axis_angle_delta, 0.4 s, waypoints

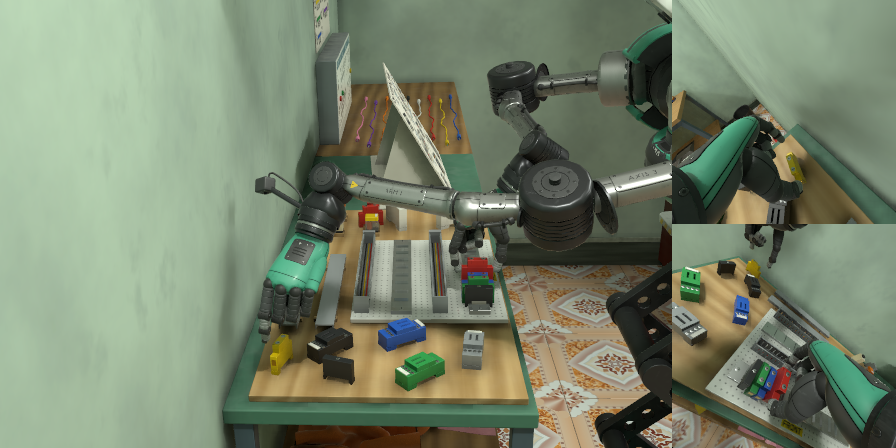R 414 14 80, 1 1 -100, 100 0 1, 31, tips 15 15 124, 15 78 125, 7 45 63, -10 42 56, -22 42 51. L 727 227 89, 20 -6 -98, -29 -96 0, 43, tips 15 -7 124, 15 -87 126, 6 -43 75, -10 -40 66, -22 -39 60. Base. Camera 529 1253 664, 9 -92 -38, -100 -8 -5

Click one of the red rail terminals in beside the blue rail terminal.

right position: 0.1 0.0 -1.3; rotation: 0.69 -0.62 -0.38 0.1; gripper: 1.6; thumb: 0.1 2.3 -0.4; index: 0.3 -2.3 -0.4; middle: 0.0 0.0 0.1; ring: 0.0 0.0 0.0; little: 0.1 -0.1 0.1
left position: 0.0 0.0 0.0; gripper: 4.4; thumb: 0.0 0.0 0.0; index: 0.0 0.1 0.0; middle: 0.0 0.0 0.0; ring: 0.0 0.0 0.0; little: 0.0 0.0 0.0
base: 0.0 0.0 0.0
